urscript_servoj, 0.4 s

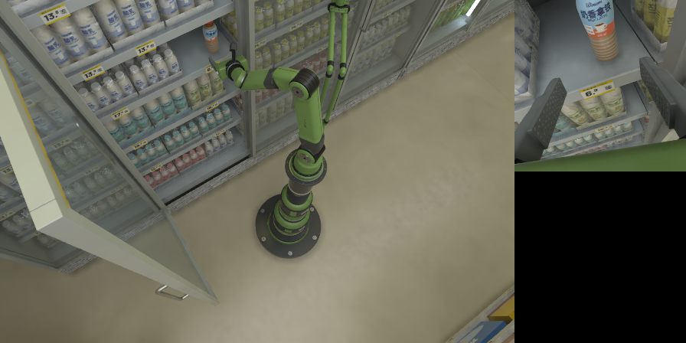R joints 24 9 122 73 -34 140, 404 -294 102, 55 -73 -41, -80 -60 0, 84. Camera 71 613 1167, 8 -39 -92, -98 -21 0
servoj([0.4203, 0.1531, 2.1221, 1.2801, -0.5903, 2.4348])
rq_move(50)

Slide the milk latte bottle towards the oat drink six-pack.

halt
